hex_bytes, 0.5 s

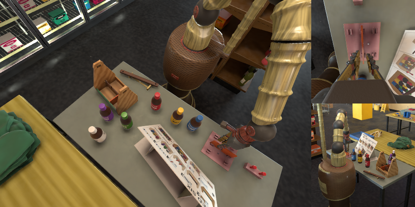R 392 725 136, 0 100 1, -60 1 -80, 22. Base. Camera 812, 6 89 44, 100 -6 0

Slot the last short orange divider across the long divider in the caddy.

7FF8048E27F3811800FFF800800800
